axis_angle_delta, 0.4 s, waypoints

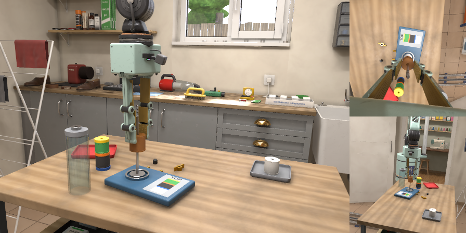R 714 -189 1004, 1 0 -100, -64 -77 0, 44. Base. Camera 689 -975 1220, 16 96 -21, 99 -16 3

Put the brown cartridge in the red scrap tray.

position: -0.2 0.4 14.1; rotation: 0.41 0.90 -0.15 0.6; gripper: 3.9
base: 0.0 0.0 0.0
